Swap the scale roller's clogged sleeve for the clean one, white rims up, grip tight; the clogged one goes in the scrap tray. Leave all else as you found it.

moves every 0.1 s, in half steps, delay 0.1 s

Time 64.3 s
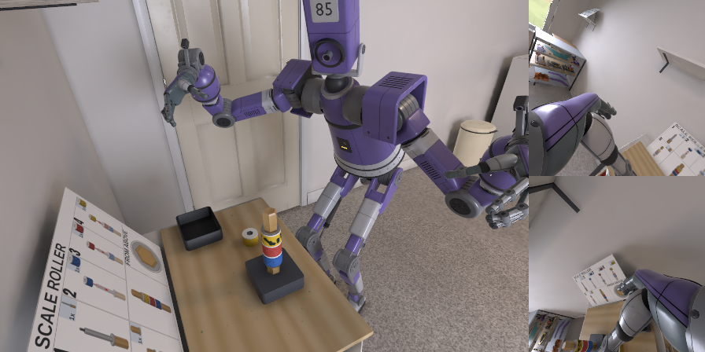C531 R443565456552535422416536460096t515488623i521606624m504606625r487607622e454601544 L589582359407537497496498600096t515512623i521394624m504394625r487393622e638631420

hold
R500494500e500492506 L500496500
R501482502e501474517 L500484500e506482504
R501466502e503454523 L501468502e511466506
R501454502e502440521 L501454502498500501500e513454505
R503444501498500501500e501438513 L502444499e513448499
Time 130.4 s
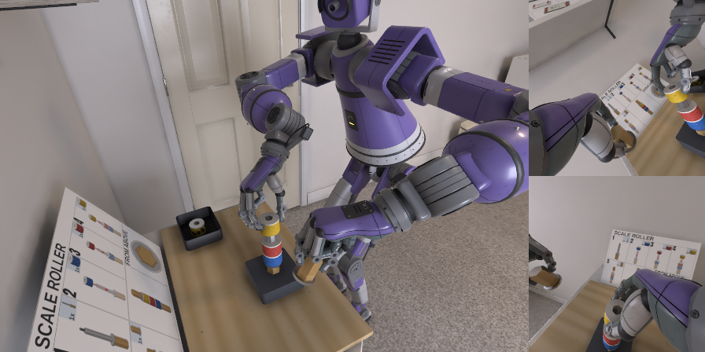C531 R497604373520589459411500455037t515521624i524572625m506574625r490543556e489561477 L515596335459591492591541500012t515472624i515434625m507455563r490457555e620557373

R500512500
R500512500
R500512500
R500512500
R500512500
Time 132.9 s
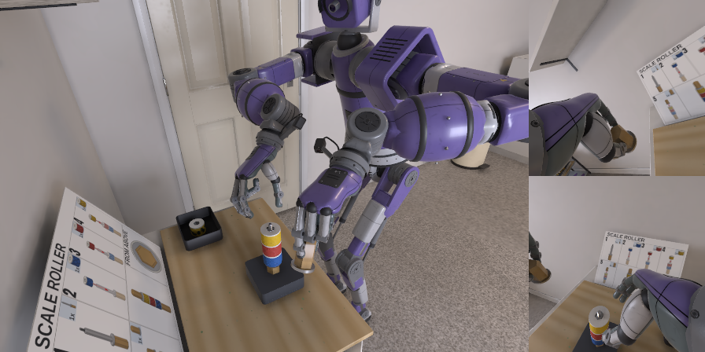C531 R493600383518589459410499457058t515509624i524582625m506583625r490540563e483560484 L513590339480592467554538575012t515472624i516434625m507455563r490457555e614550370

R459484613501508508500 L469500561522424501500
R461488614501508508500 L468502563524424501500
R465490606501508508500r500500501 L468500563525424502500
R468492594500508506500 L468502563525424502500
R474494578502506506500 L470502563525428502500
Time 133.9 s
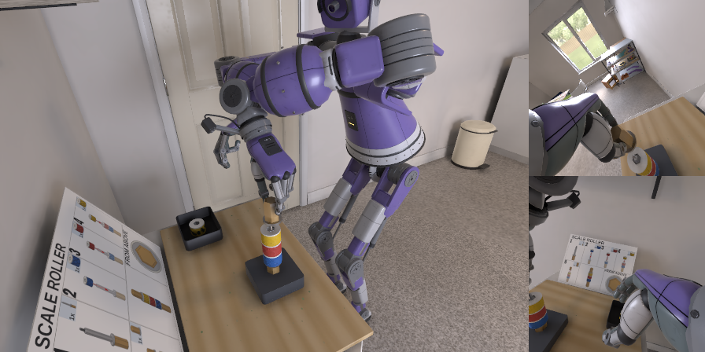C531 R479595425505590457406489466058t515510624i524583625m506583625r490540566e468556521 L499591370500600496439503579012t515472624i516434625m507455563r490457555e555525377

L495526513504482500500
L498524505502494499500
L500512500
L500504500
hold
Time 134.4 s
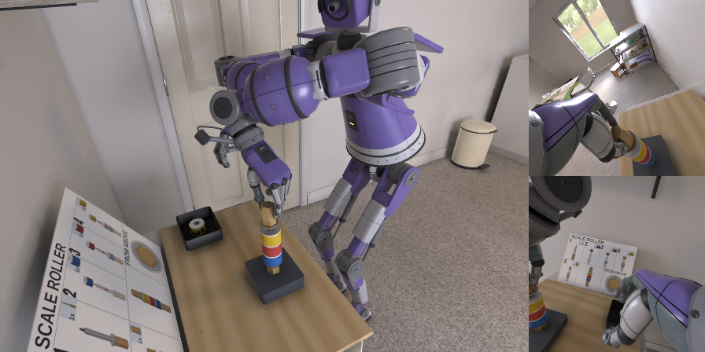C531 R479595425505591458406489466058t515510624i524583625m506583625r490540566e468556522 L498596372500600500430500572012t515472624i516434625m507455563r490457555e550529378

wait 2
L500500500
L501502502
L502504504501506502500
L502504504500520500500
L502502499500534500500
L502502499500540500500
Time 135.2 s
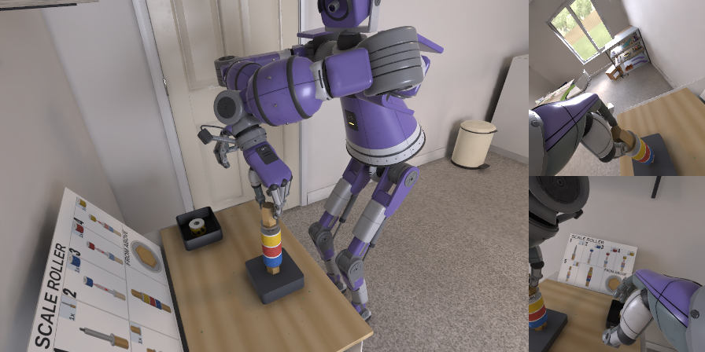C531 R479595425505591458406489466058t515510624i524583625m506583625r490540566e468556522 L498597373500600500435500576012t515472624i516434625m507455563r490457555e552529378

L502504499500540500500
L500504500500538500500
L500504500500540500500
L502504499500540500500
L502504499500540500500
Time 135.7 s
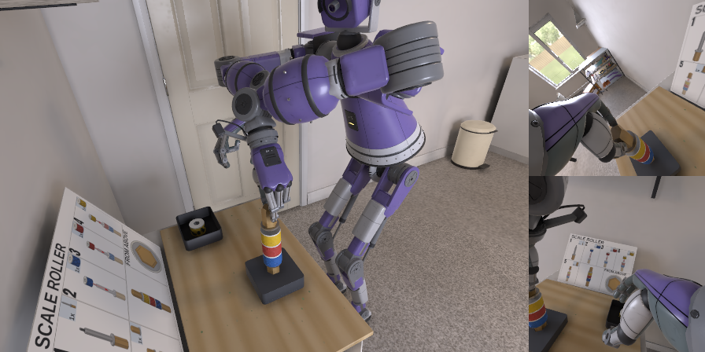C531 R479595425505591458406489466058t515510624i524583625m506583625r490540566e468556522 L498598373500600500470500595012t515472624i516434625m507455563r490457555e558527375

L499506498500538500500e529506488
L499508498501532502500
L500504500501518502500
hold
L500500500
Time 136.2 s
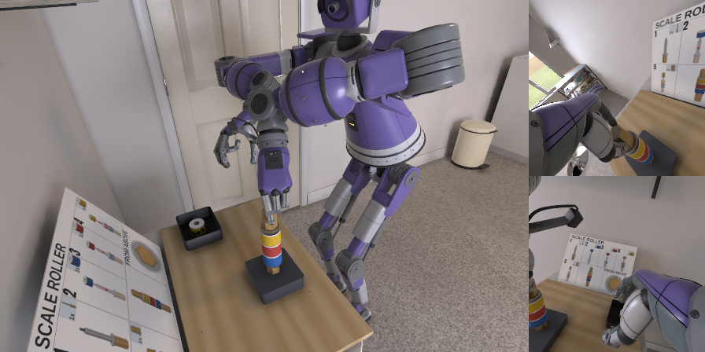C531 R479595425505591458406489466058t515510624i524583625m506583625r490540566e467556522 L498600373500600500495500600012t516472624i515434625m507455563r490457555e564528373

L500500500500500500500
L500500500500514500500
L500500500500550500500
L502500499500582500500
L502500499500596500500
L500500500500598500500
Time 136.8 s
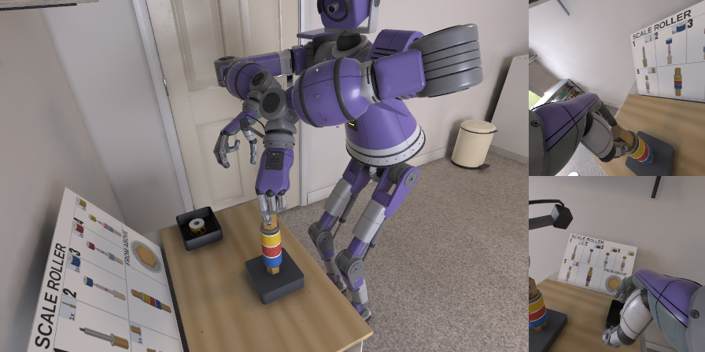C531 R479595425505591458406489466058t515510624i524583625m506583625r490540566e467556522 L498600373500600500527500596012t516472624i515434625m507455563r490457555e573529370

L500500500501600502500
L501500502501598502500e583538491
L502500499501592502500t499486496
L500500500501590502500
L499500498501582502500
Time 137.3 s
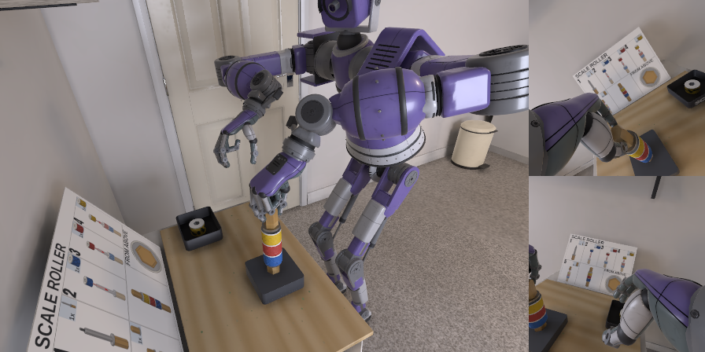C531 R479594425505590458406489466058t515510624i524583625m506583625r490540566e468555522 L499600373501600500592500540012t517472624i515434625m507455563r490457555e593536367

L499500498501580502500e504514498
L499500498500580500500
L500500500500582500500
L500500500500584500500e461512495
L500500500500590500500
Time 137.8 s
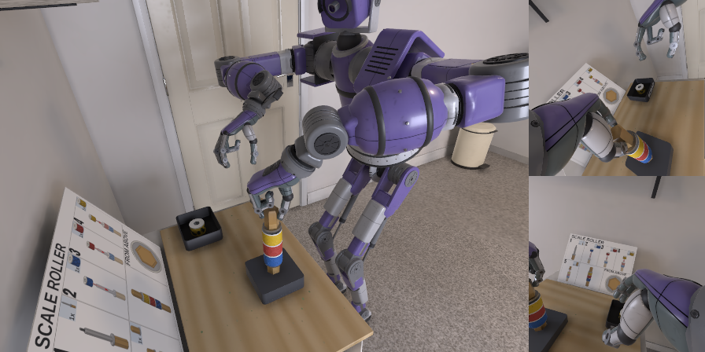C531 R479595425505591458406489466058t515510624i524583625m506583625r490540566e467556522 L499600372500600500595500469012t516472624i515434625m507455563r490457555e593539367

L498500501500580500500t499491498i502509498
L496500500501544502500t500498500i501502500
L496500500500498500500t500501500i500499500
L497500499500462500500t500501500i499499500
L500502500500444500500t500502500i499498500
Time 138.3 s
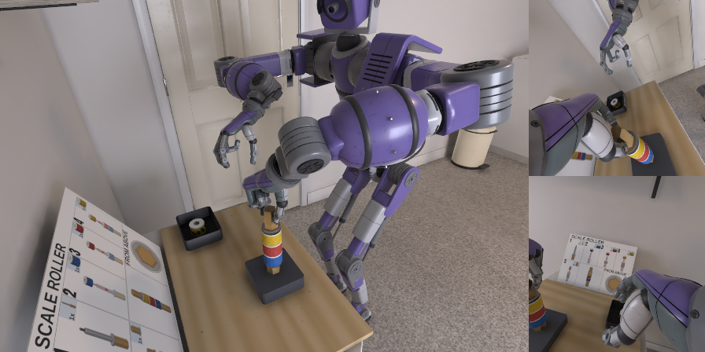C531 R479595425505591458406489466058t515510624i524583625m506583625r490540566e467556522 L498600372500600500571500429014t516473624i516433625m507455563r490457555e584540366

L502502499500430500500t501502500i500498500
L500500500499422498500t500506500i500495500m500501503r500501503
L500498500500420500500t500507500i500494500m500501507r500501505
L499498503501420502500t499505500i500496500m500502507r500501506
L499500503501422502500m500501507r500501506
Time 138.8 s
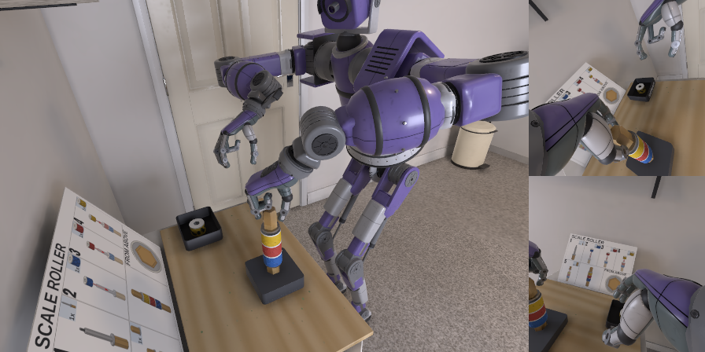C531 R479595425505591458406489466058t515510624i524583625m506583625r490540566e467556522 L498600372501600500599499483022t516479624i515427625m507456566r490458558e594538367

L498500501500420500500m500500505r500501505e493498499
L500500500500414500500r500501504
L499500498500406500500m500499502e454488500
R500502500 L499500498500398500500
L497500499500388500500
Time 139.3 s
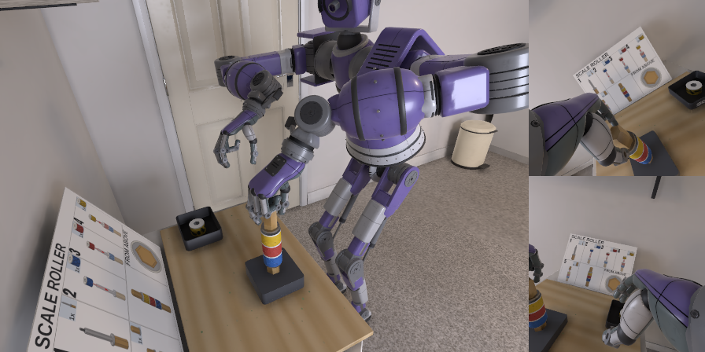C531 R479595425505591458406489466058t515510624i524583625m506583625r490540566e468556522 L498600372500600501583500556025t515481624i515425625m507457573r490460565e590535367

L497500499497384499500
L500500500499384498500e385478527
L500500500499386498500
L501500502501384497500t500498500i500502500
L501500502501384497500t500492500i500508500
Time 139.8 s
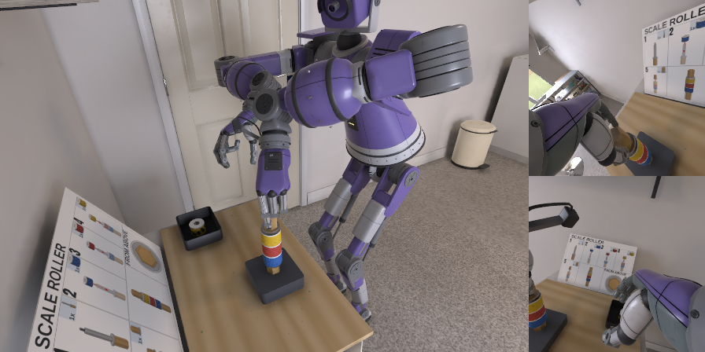C531 R479595425505591458406489466058t515510624i524583625m506583625r490540566e467556522 L498600372499600500495500600025t515481624i515425625m507456574r490460566e565528372

L499502503501390497500t500488500i500512500
L499502503501430497500t500498500i500502500e453518518
L501500502501474497500t500493498i501507498m500500499r500500499
Lt501488497i502512496m500500497r500500497
Lt501483495i502517495
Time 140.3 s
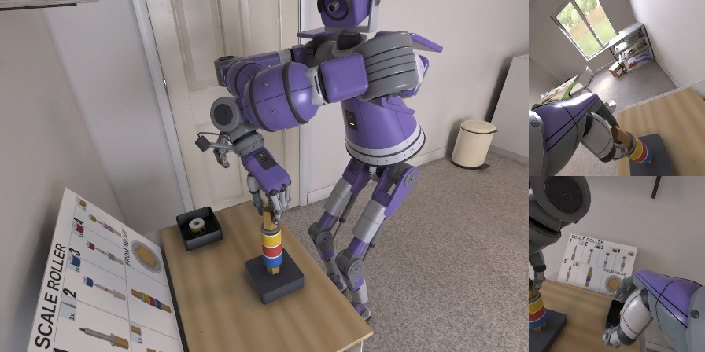C531 R479595425505591458406489466058t515510624i524583625m506583625r490540566e468555522 L498600372500600500430500572015t515474624i515433625m507456574r490460566e550530378

Li502515496m500500497r500500497
L498500501500506500500m500500497r500500497
L500500500500540500500t502485496m500500497
L502500499500576500500m500500497r500500497
L502500499501598502500
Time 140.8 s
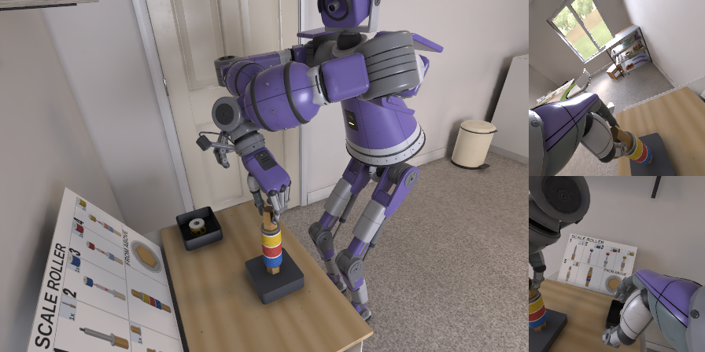C531 R479595425505591458406489466058t515510624i524583625m506583625r490540566e468555522 L497600372500600500439500579012t515472623i515434625m507456569r490460561e551530378

L500500500501610502500t500485496m500500497r500499497e586500466
L500500500500614500500
L500500500500616500500
L500500500501616502500t499485496m500499497r500499499
L502500499501614502500
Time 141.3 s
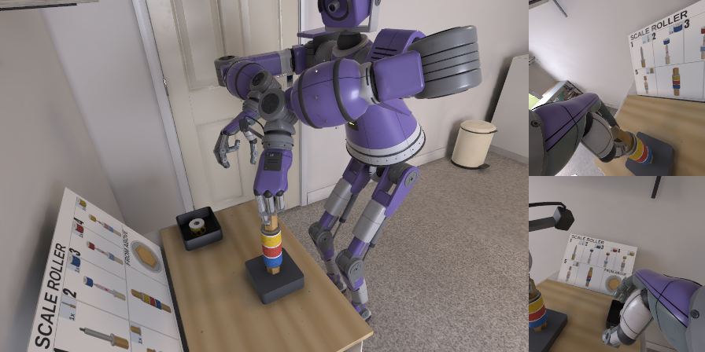C531 R479595425505590458406489466058t515510624i524583625m506583625r490540566e468555522 L498600372501600500531500595012t517472624i515435625m507456565r490459557e573529370

L502500499501606502500
L501500497501598502500r500499499
L499500498501590502500
L499500498501584502500
L500500496503578501500
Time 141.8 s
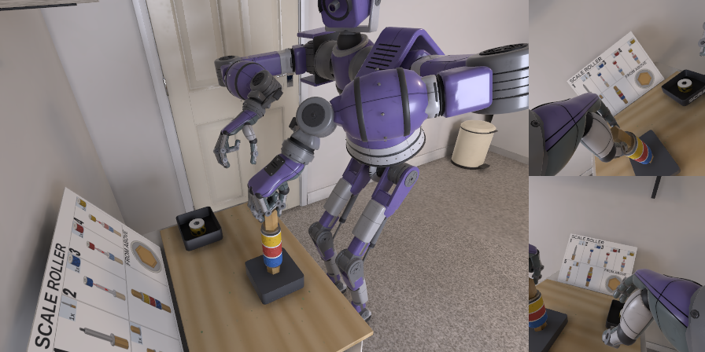C531 R479595425505591458406489466058t515510624i524583625m506583625r490540566e468555522 L498600373501600500595500532012t516472624i515435625m507455563r490457556e593536367

L500500496502576499500
L498500496500576500500
L497500499501576502500
L497500499503580501500
L499500498502588499500
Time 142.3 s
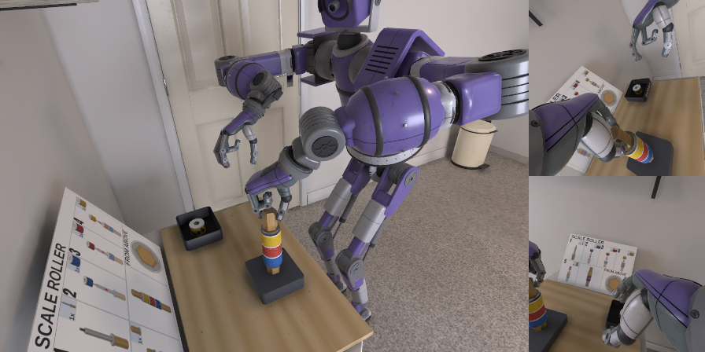C531 R479595425505591458406489466058t515510624i524583625m506583625r490540566e468555522 L498600372500600499593500463012t516472624i515435625m507455563r490457556e592538367

L497500499502570499500t499493498i501508498
L496500502503528501500t500501500i500501500
L498500501502484499500i500499500
L502500499502456499500t500501500i500498500
L502500499502438499500t500501500i500498500
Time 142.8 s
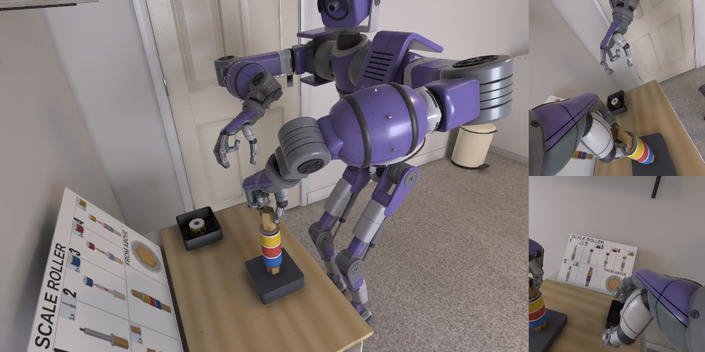C531 R479595425505591458406489466058t515510624i524583625m506583625r490540566e468555522 L498600372499600500572500430015t516474624i515434625m507455563r490457556e584539367

L500500500500428500500t500502500i500498500
L500500500500422500500t500507500i500494500m500501504r500501504
L501500502500424500500t499507500i500493500m500501506r500503506
L499498503500424500500i500495500m499500507r500503507
L498498501500424500500t499502500m499500506r500501505
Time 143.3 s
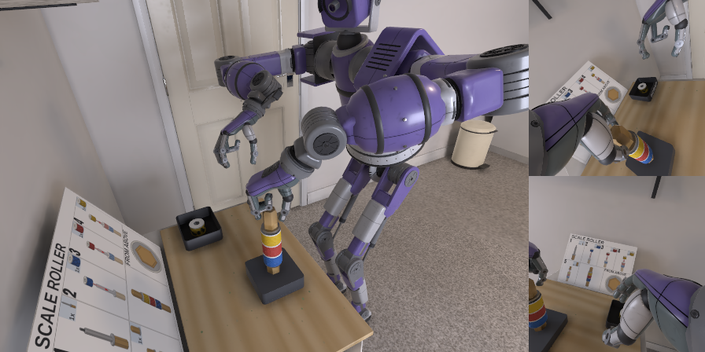C531 R479595425505591458406489466058t515510624i524583625m506583625r490540566e468555522 L498600372500600500599500486023t516480624i515427625m507456566r490458559e594535367

L500500500500422500500m500500505r500500504e491502499
L500500500500414500500m500501504e482516494
L499500498500402500500r500500502e459506496
L497498497498394501500
L497500499500388500500
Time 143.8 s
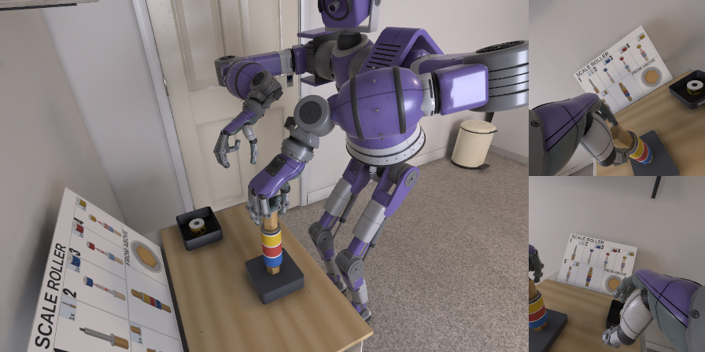C531 R479595425505591458406489466058t515510624i524583625m506583625r490540566e468555522 L498600372500600501582499557026t515482624i515425625m506457574r490460565e590534367

L498500501500384500500
L500500500499384498500e386476529
L500500500499386498500
L500500500499386498500t500497500i500503500
L500502500501386497500t500492500i500508500e414510532
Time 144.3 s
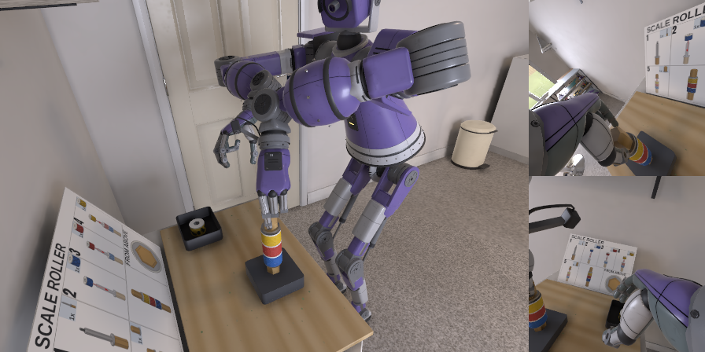C531 R479595425505591458406489466058t515510624i524583625m506583625r490540566e468555522 L498600372499600500493500600026t515482624i515425625m506457574r490460566e564527373

L499500503501396497500t500489500i500511500
L499500503501436497500t500498500i500503500
L501502502499478498500t500495499i500505499m500500499r500500499
L501500502500496500500t501491498i501510497m500500497r500500497
L500500500t501483496i502517495
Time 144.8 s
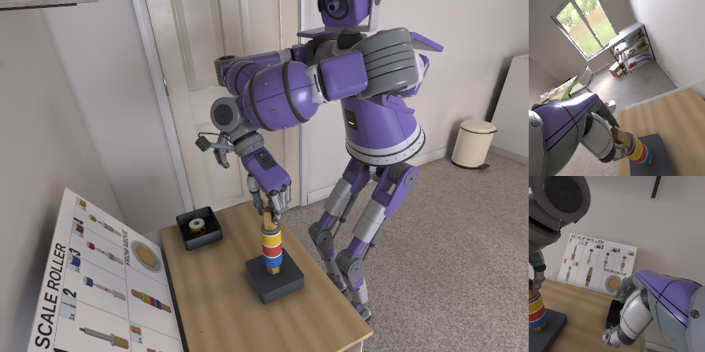C531 R479595425505591458406489466058t515510624i524583625m506583625r490540566e468555522 L498600372500600500430500572015t515475624i515433625m506457574r490460566e550529379

Lm500500497r500500497
L500500500500510500500t501484496m500500497r500500497
L500500500500544500500m500500497
L502500499500578500500m500500497r500500497e549494477
L502500499500600500500m500500497r500499497
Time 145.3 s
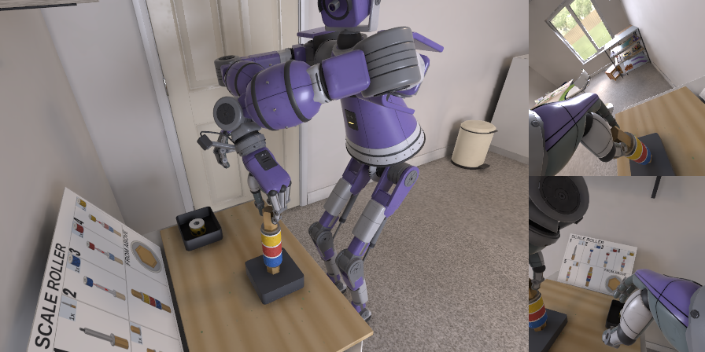C531 R479595425505591458406489466058t515510624i524583625m506583625r490540566e468555522 L497600372500600500440500580011t515472624i515435625m506457569r490460561e552528378

L502500499500610500500
L500500500500614500500m500500497r500499497
L500500500500614500500
L502500499501616502500
L502500499501616502500m500499498r500499499e613542479
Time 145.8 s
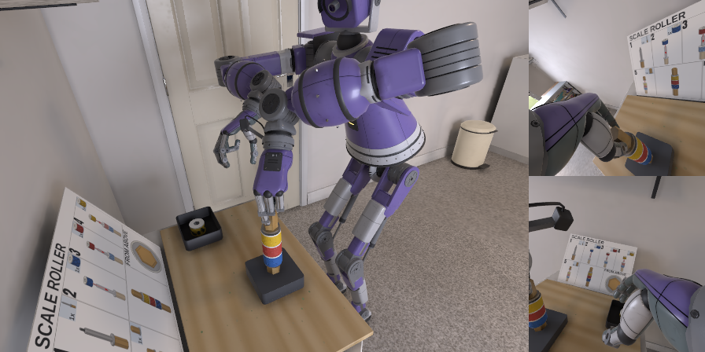C531 R479595425505590458406489466058t515510624i524583625m506583625r490540566e468555522 L497600372500600500532500595011t516472624i515435625m506457565r490458557e573528370

L502500499501606502500
L501502497501596502500
L501502497501588502500
L501500497501584502500
L500500496501580502500
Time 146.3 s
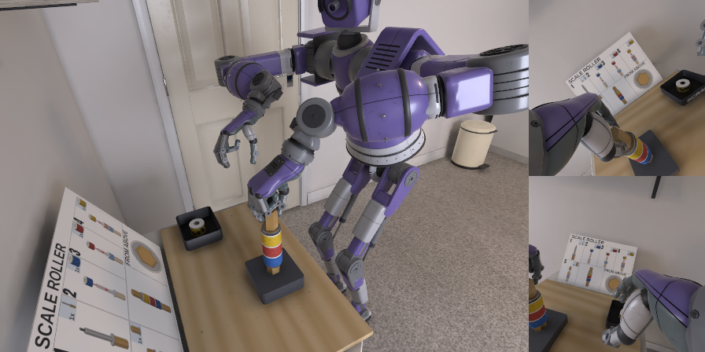C531 R479595425505590458406489466058t515510624i524583625m506583625r490540566e468555522 L498600373501600500592499538012t516472624i515435625m506456563r490457556e593536367

L498500496501576502500t499485496m500499500r500499500
L498500496500574500500
L498500496500576500500
L498500496503584501500t498485496
L497500497503590501500
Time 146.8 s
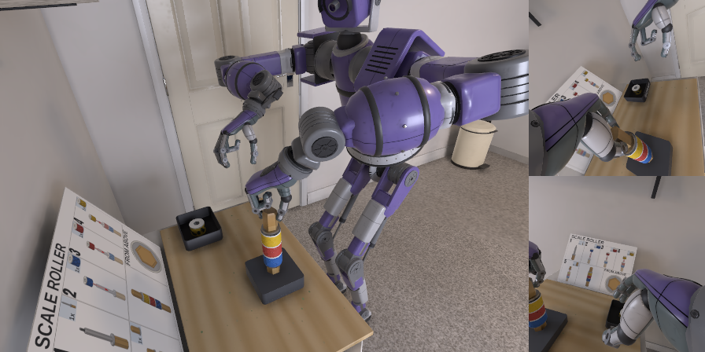C531 R479595425505591458406489466058t515510624i524583625m506583625r490540566e468555522 L498600372501600499593499462012t516472624i515435625m506455563r490457556e591538367

L497500499503566501500t499493498i501507498
L496500502503522501500t500501500i500501500
L500500500500480500500i500499500
L500500500500454500500t500502500i500498500
L501500497500436500500t500502500i500498500
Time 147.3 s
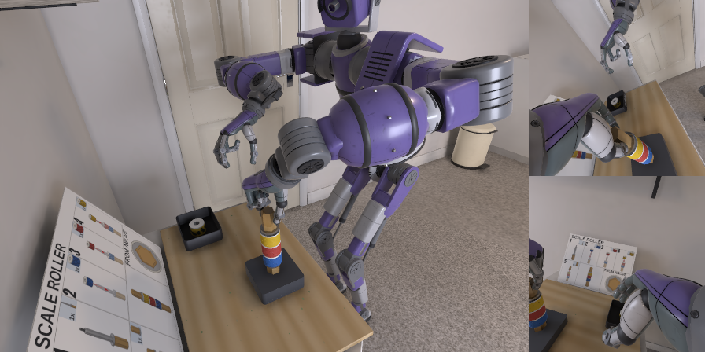C531 R479595425505591458406489466058t515510624i524583625m506583625r490540566e468555522 L498600372500600500570500428014t516474624i515434625m506455563r490457556e584539367

L500500500500428500500t500503500i500497500
L500500500500422500500t500507500i500493500m500501505r500502504
L501500502502422499500i500492500m500501506r500501505
L501498502502424499500t499504500i500496500m500500506r500501505
L499500503500424500500m500500506r500501505
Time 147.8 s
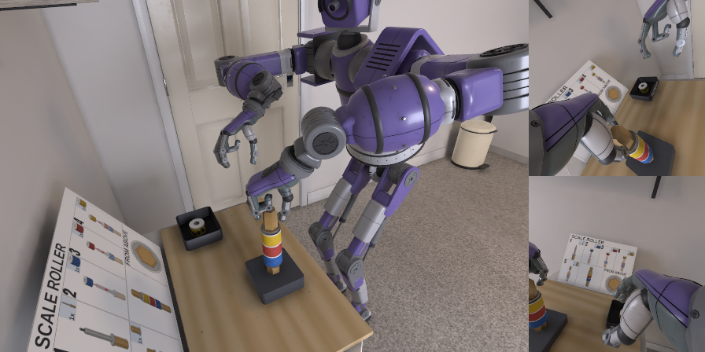C531 R479595425505591458406489466058t515510624i524583625m506583625r490540566e468555522 L498600372501600500599499487024t516480624i515426625m506456567r490458559e593535367

L498500501500422500500m500501505r500501505e489496500
L497500499498416501500m500501504r500501504e481512495
L498500496498406501500
L499498498500398500500m500500501r500501501e428482504
L497498499500388500500
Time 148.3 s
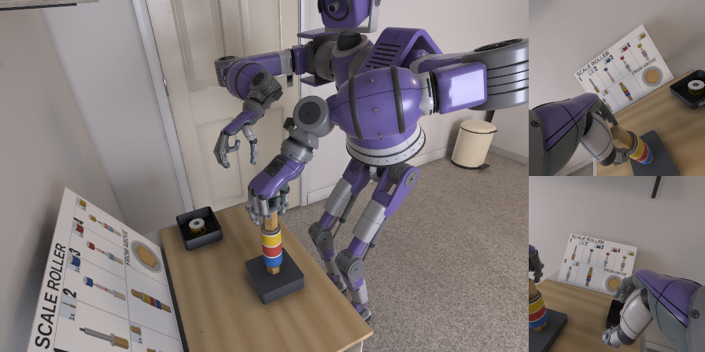C531 R479595425505591458406489466058t515510624i524583625m506583625r490540566e467556522 L498600372500600500581500558026t515481624i515425625m506457573r490459565e589533368

L498500501500384500500
L500500500497382499500
L500500500499384498500
L500502500501384497500t500497500i500502500e399504534
L499502503501386497500t500491500i500508500
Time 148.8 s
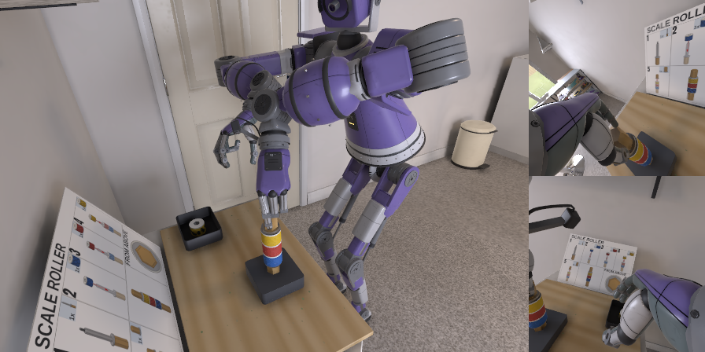C531 R479595425505591458406489466058t515510624i524583625m506583625r490540566e468555522 L498600372499600500493500600026t515481624i515425625m506457574r490460566e563526373

L501502502501394497500t500488500i500511500
L499498503499434498500t500499500i500503500
Lt501496499i501504499m500500499r500500499
Lt501491497i501509497m500500497r500500497
L500502500502500499500t501482495i502516495
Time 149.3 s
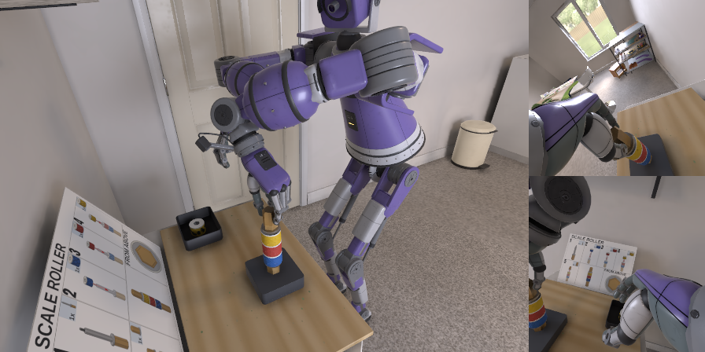C531 R479595425505591458406489466058t515510624i524583625m506583625r490540566e467556522 L498600372500600499430500572015t515475624i515432625m506457574r490460566e549529379

L500502500i502515496m500500497r500500497
L500500500m500500497r500500497
L500500500500510500500m500500497
L500500500500542500500m500500497r500500497
L500500500500578500500m500500497r500499497e547492478
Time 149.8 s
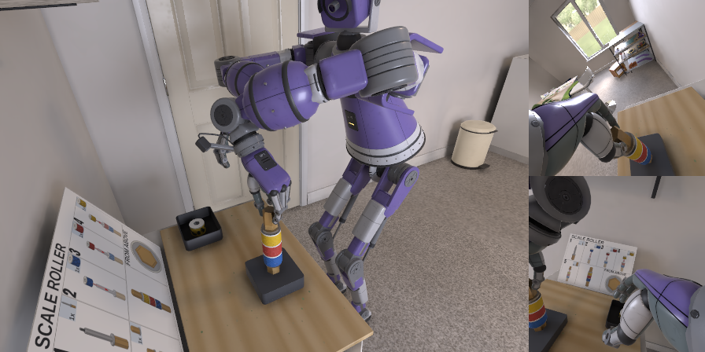C531 R479595425505591458406489466058t515510624i524583625m506583625r490540566e467556522 L498600372500600500432500573011t515472624i516435625m507456569r490460561e550529379

L502500499500602500500
L502500499501612502500t501485496m500500497r500499498
L502502499501614502500
L500502500500616500500m500499498r500499498
L501500502500616500500e612532472
